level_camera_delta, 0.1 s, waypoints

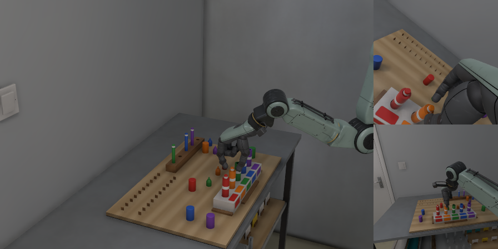R 153 764 1452, 0 100 0, -91 0 42, 14, tips 19 34 149, 20 79 150, 8 53 86, -14 49 78. Base. Camera 899, 0 39 92, 100 0 0

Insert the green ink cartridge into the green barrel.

R500480500500500500499t500501500i499500500m501500502r500499501 B500500500
